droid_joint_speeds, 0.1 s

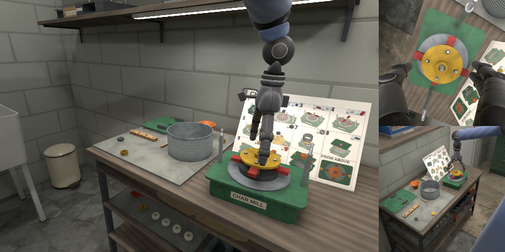R joints 110 42 -128 76 -71 22 86, 880 -467 165, -5 2 -100, 80 60 -3, 139, tips 0 -82 177, 15 80 179, -15 80 179. Torso joints 739. Base. Camera 351 -758 433, 61 71 -35, 76 -65 1

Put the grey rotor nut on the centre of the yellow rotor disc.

[0.10, 0.03, 0.05, 0.22, 0.00, -0.10, -0.05, 0.18, 0.000, 0.016, -0.002, 0.000, -0.049, -0.001, 0.000, -0.049, -0.001, 0.000, 0.000, 0.000, 0.00]
